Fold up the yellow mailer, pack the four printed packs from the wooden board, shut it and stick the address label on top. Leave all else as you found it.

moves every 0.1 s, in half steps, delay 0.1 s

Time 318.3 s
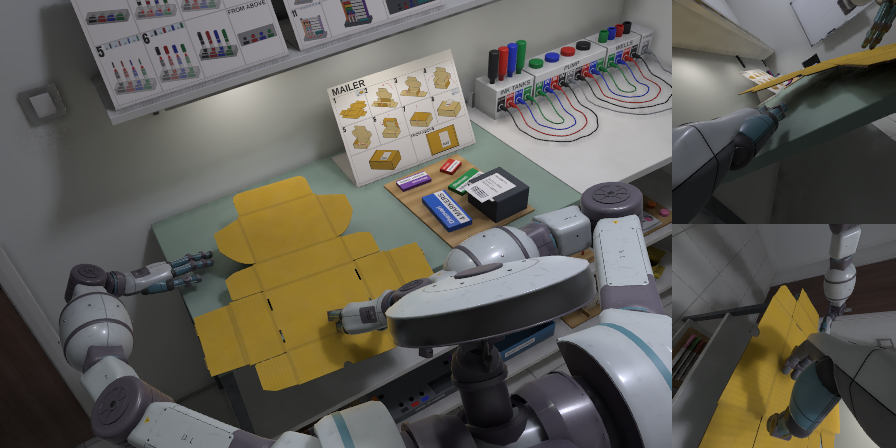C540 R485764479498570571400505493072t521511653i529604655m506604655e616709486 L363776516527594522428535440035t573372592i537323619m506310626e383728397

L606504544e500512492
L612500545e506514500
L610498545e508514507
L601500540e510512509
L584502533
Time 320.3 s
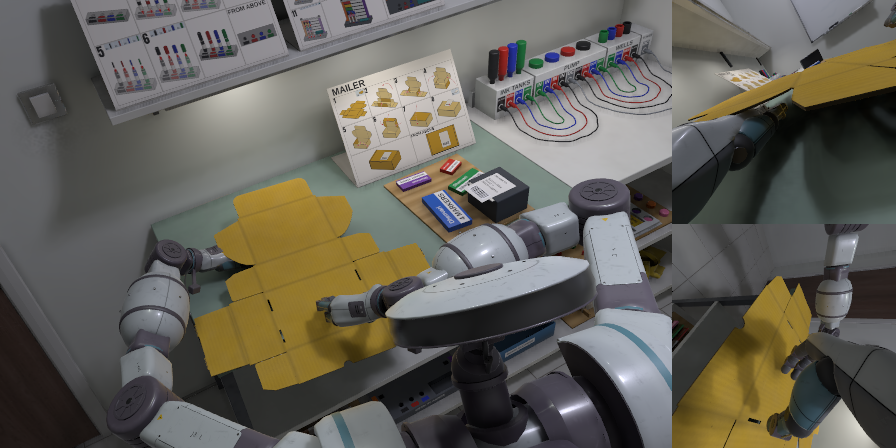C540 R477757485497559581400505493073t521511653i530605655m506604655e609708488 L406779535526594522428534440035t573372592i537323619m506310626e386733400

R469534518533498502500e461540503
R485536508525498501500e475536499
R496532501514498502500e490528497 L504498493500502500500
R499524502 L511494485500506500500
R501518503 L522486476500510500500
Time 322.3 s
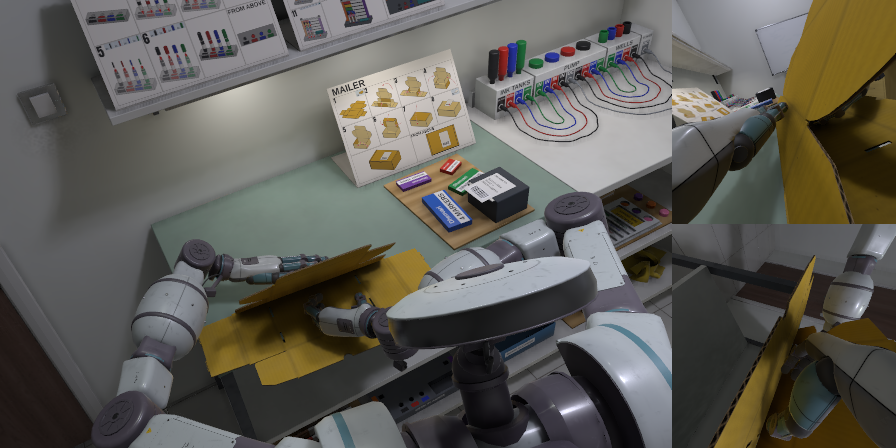C540 R470762490494536593400503493073t521511653i531605654m506604655e600716489 L436772505540591492415534461035t574372591i537323619m506310626e382733392

Ri504505501 L483492534509498505500
L473486554512496508500t501501501
L462476568508496513500t500501501e517470547
Ri503505500 L455468572500496519500e522450563
L448458567488496524500t497499501
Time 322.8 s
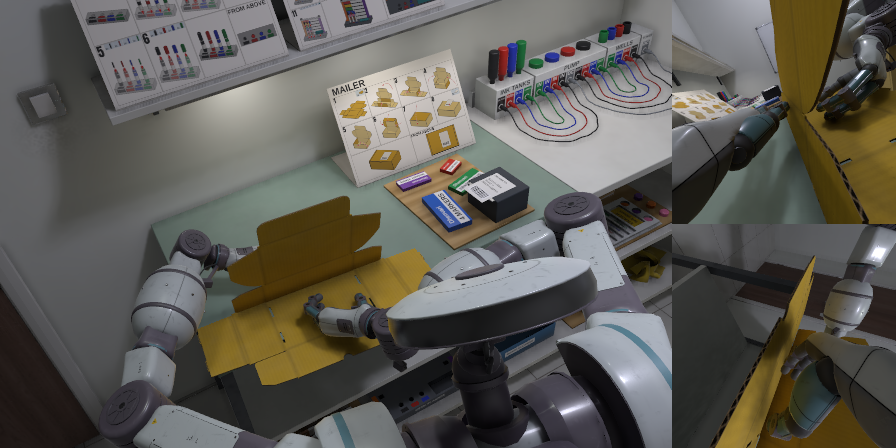C540 R470762490495536593400503493072t521511653i531604655m506604655e600716489 L432770513537593497414534461036t577373591i537323619m506310626e384731399

L448454559477498526500t500500501
Ri503505499 L449450555473500525500t499500500
L455454551474500523500t498499500
L465464539479500521500t497499500
Ri503505500 L475474526484500516500t498499500
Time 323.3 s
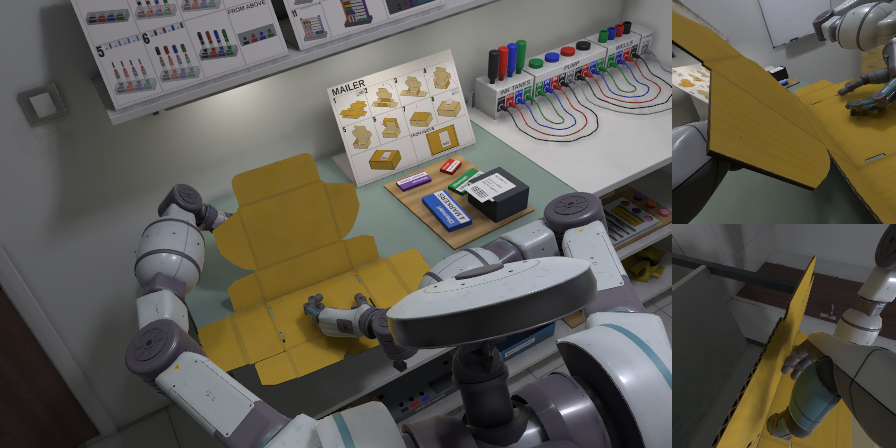C540 R470762490495536593400504493073t521511653i530605654m506604655e600716489 L418758528519597482410509456036t574373592i537323619m506310626e397714421

L486488512
hold
L497502501
Ri503504501
hold
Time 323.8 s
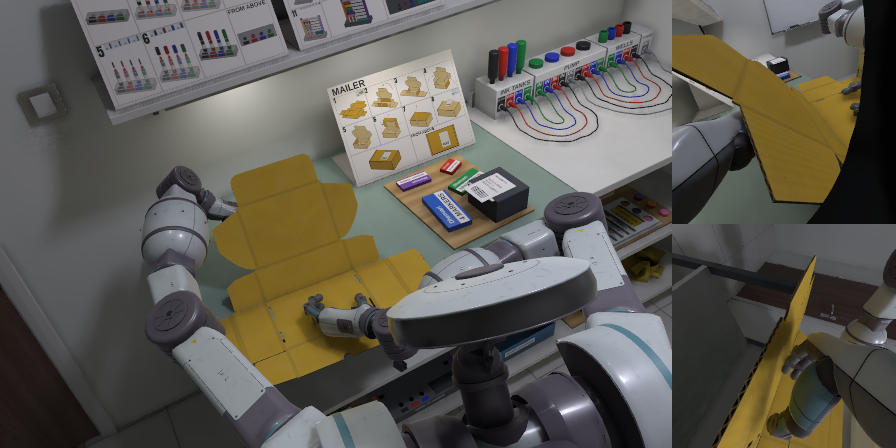C540 R470762490495536593400504493073t521511653i530605654m506604655e600716489 L414755531512596475410500456035t573372592i537323619m506310626e404709429

hold
hold
L497504501
hold
hold
hold
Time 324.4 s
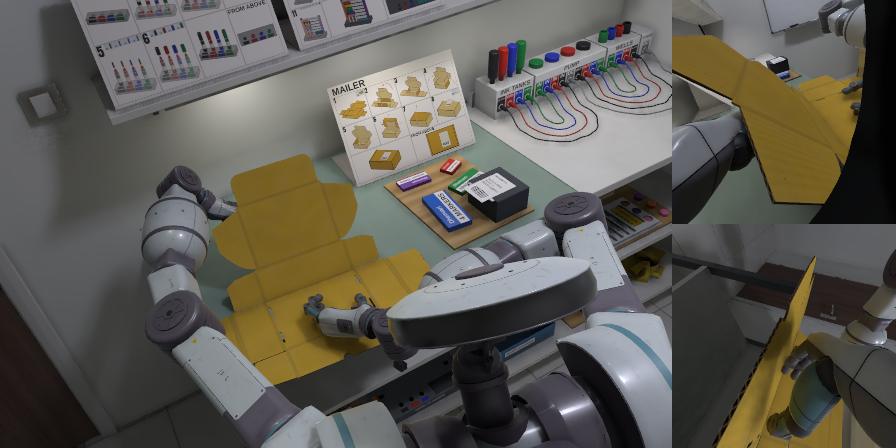C540 R470762490495536593400504493073t521511653i530604655m506604655e600716489 L414755531512596475410500456035t573372592i537323619m506310626e404709429

hold
Ri504504500 Lt511508505i499505507m500503503
Ri504504499 Lt527539524i496519519m500517514
Lt517575546i494530525m499537524
Lt477603554i494539525m499542520
Lt426602536m500538513
Lt437564516i498517508m500524505
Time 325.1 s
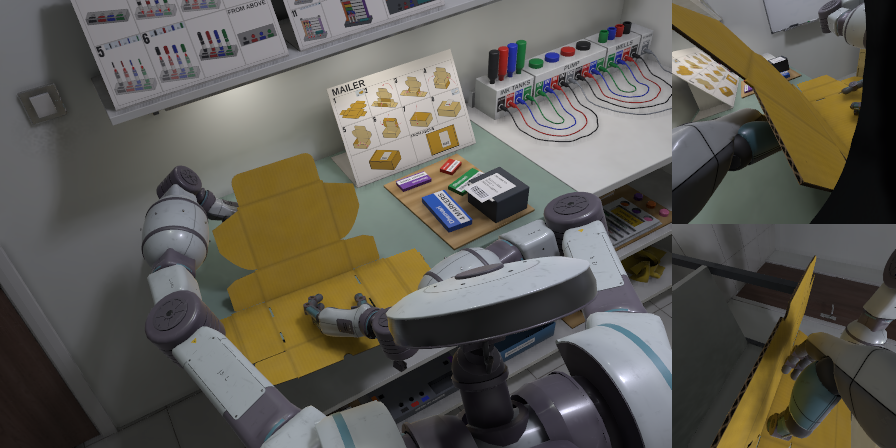C540 R470762490495536593400504493073t521511653i530605654m506604655e600716489 L414755531512596475410500456073t591443638i532353646m506346649e404709429

Ri503504501 Lt459535499m500512503
Lt487515496
L500502500t493503499i500506502m500503501
Ri503504500 L504500493498502499500t497494500i500508501m500506500
L510498480496504501500t499492501m500509500
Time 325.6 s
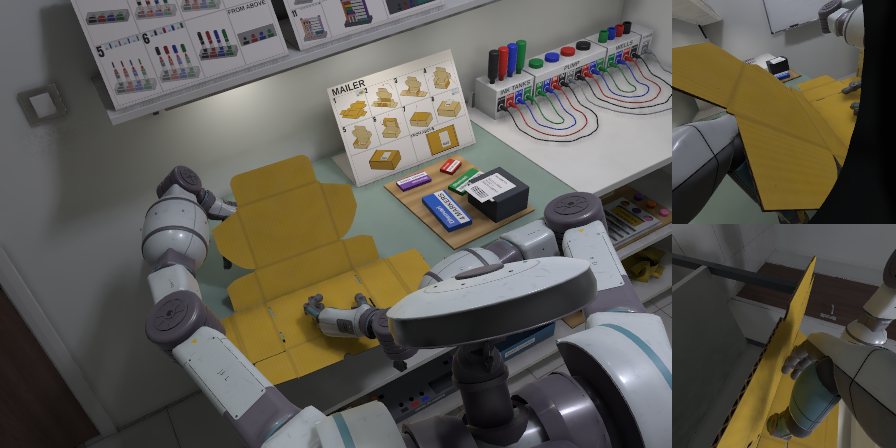C540 R470762490495536593400504493073t521511653i530604655m506604655e600716489 L414755531512596475410500456119t523512652i530371654m506370655e404709429

L523492461493506502500i500504500m500510500e465500470
L532488445491508501500t500497500i500504500m500504500e456500461
L539484437489512501500t500499500i500501500m500499500e459500458
L540486433489512501500t500494501i500504501m500501500
L540484431495510503500t500488501i500507501m500504500
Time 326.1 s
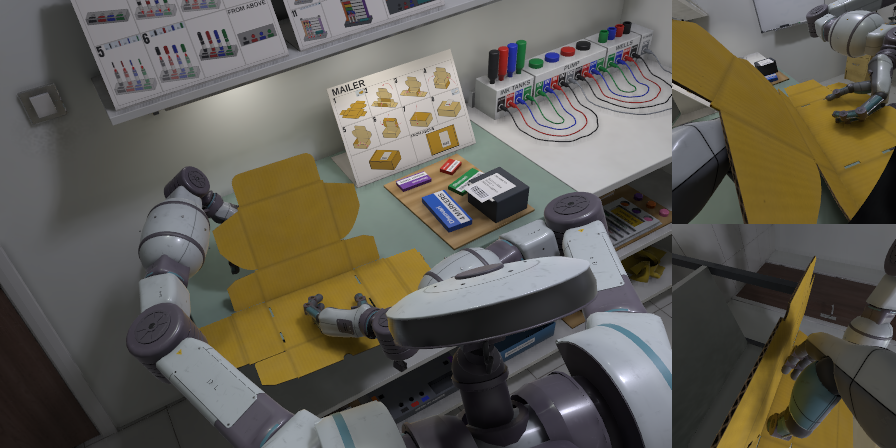C540 R470762490495536593400504493073t521511653i530604654m506604655e600716489 L419753522509595470408496461103t522503653i530381655m506380655e396709421

Ri504503501 L537480430501508504500t500485501i500509501m500505500
L533482427505506504500m500504500e448500431
L532492424t500510499i501494499m500499500e452502433
L528506429497500497500i501492499e462508440
L525518439489500495500i502491498
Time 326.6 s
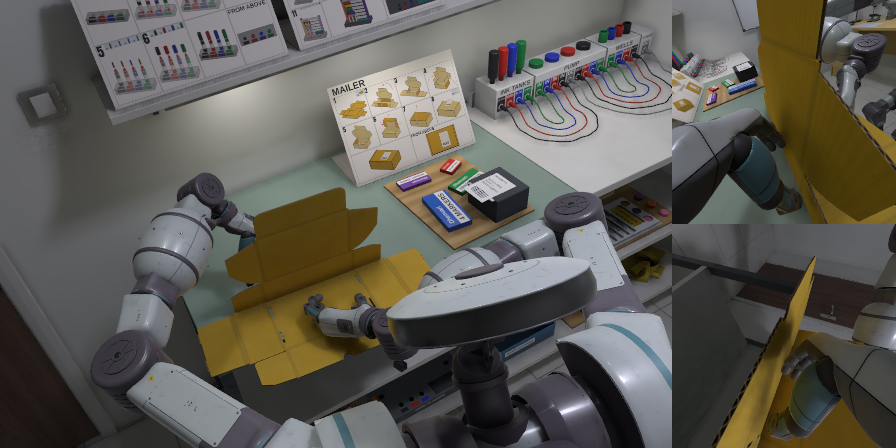C540 R470762490494536593400504493072t521511653i530604655m506604655e600716489 L429748502502595470406492468085t522491655i529388656m506384655e384709406

L519520458489500495500
Ri503504500 L513520473491500495500i502497499
L507514485493500496500
Ri503505499 Li504498500
hold
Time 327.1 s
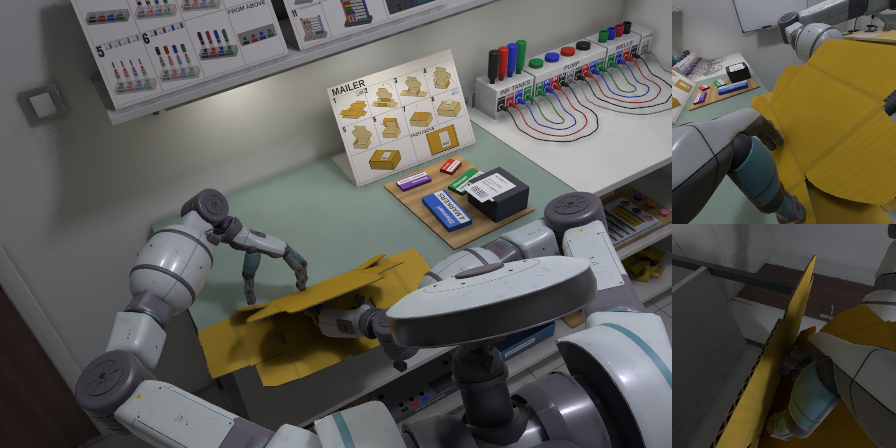C540 R470762489494536593400504492072t521511653i530603655m506604655e600716488 L433751492506593464406494466101t522503653i527381654m506382655e380712399

L503510497i505498500
hold
Li506498501
Ri503505501
hold
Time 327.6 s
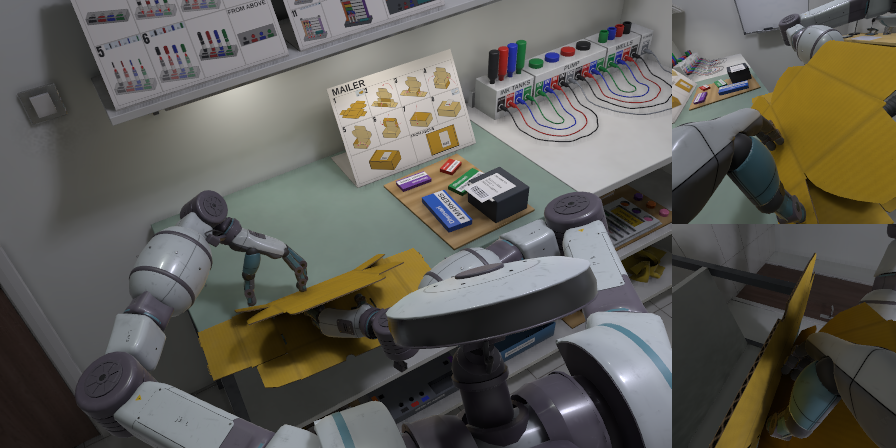C540 R470762489494537593400504492072t521511653i530604654m506604655e600716488 L434751492508593464406494466101t522503653i528381654m506382655e380713399

Ri503506501 Li506498500
hold
Li505499500
hold
hold
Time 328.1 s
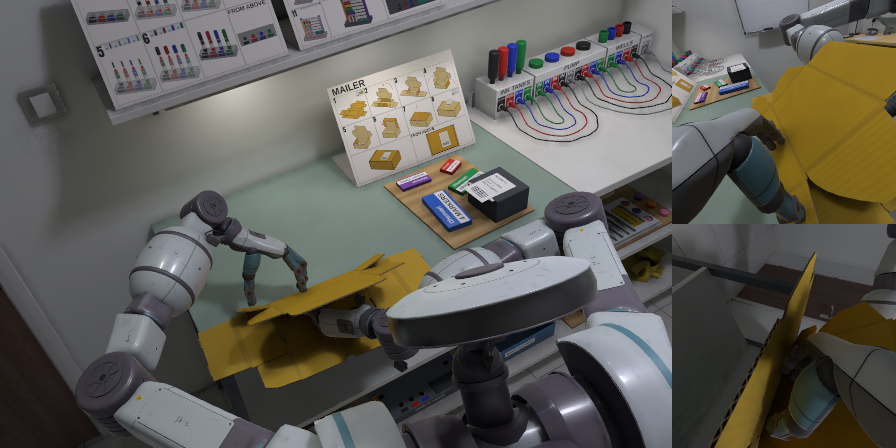C540 R470762489494537593400504492073t521511653i530604655m506604655e600716488 L434751492508593464406494466101t522503653i530381655m506382655e380713399

hold
Ri503505500 Li504499499
hold
hold
Li504500500
hold
hold
Li503501501
hold
Ri503504500
Li503501501
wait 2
L501506498
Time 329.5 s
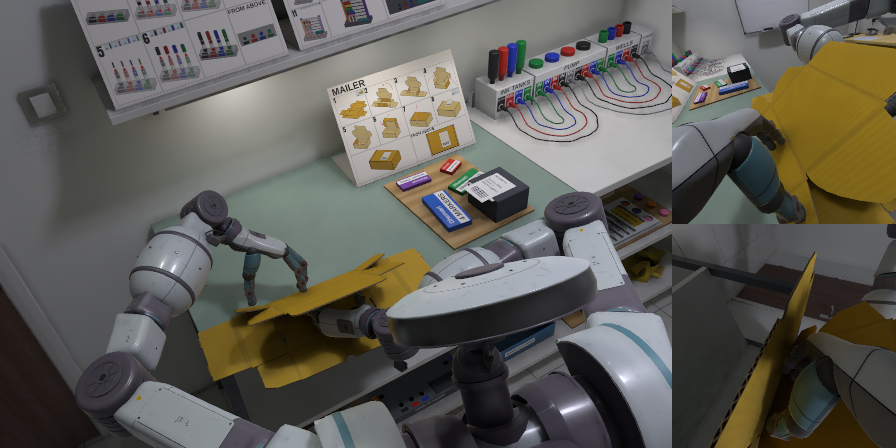C540 R470762489494537593400504492073t521511653i530604655m506604655e600716488 L434751492508593464406494466100t522503653i530382655m506382655e380713399

L499502504501506504500
L494496513503506505500i503501500
L487488529509504505500
L479484546513504506500
L475486559i500501500e522480538
L473496565503502503500i499501500
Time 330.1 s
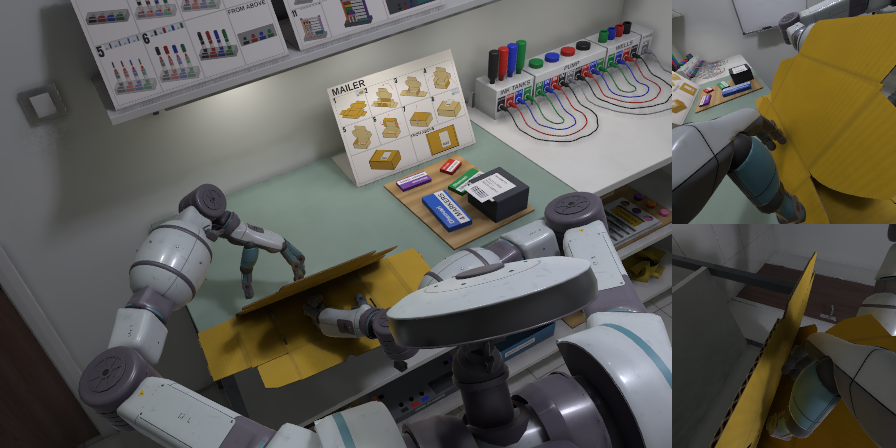C540 R470762490494536593400504492073t521511653i530605655m506604655e600716488 L431749497505595469406494467100t522503653i533382655m506382655e382711402

L474506563497500501500i498500500
L476510557492500498500i498499500
Ri503503500 L480512550490500497500i498499500
L484510543492500500500
L488508532494500500500
